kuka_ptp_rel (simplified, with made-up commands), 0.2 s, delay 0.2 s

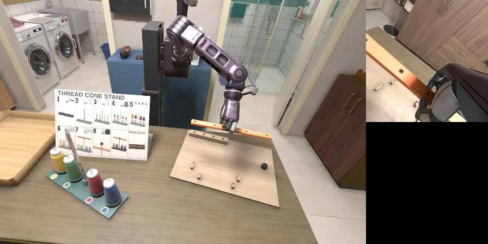R joints 7 131 -40 96 -89 59 -84, 285 -611 1071, 0 0 -100, -13 -99 0, 11, tips 15 23 91, 15 55 91, 5 38 53, -9 36 47, -18 35 43. Torso joints 648. Base. Camera 108 -1162 1516, 0 79 -61, 100 5 7

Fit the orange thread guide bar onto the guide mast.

PTP_REL {A1 0.21, A2 -0.24, A3 -0.29, A4 -0.20, A5 -0.07, A6 -0.29, A7 -0.10}
GRIP(0.0)
SET_base({forward -24.5, left -2.5, turn_left -1.60})
